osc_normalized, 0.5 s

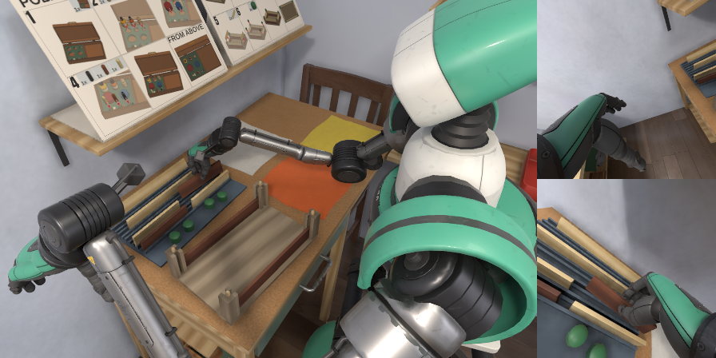R 622 -218 868, 5 -1 -100, 97 -25 6, 2, tips 17 42 124, 22 60 127, 3 58 126, -12 60 121, -27 63 109. L 522 322 1111, 0 0 -100, -100 0 0, 96, tips 15 12 123, 21 -106 124, 4 -106 125, -13 -107 122, -28 -104 102. Base. Camera 146 525 1585, 25 -72 -65, -94 -33 0

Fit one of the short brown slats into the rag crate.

[0.003, -0.001, 0.146, 0.000, 0.000, 0.000, 1.00, 0.000, 0.000, 0.000, 0.000, 0.000, 0.000, 0.003, -0.002, -0.003, 0.000, 0.000, 0.000, 0.000, 0.000, 0.000, 0.000, 0.000, 0.000, 0.000, 0.000, 0.000, -1.00, 0.000, 0.000, 0.000, 0.000, 0.000, 0.000, 0.000, 0.000, 0.000, 0.000, 0.000, 0.000, 0.000, 0.000, 0.000, 0.000, 0.000, 0.000]
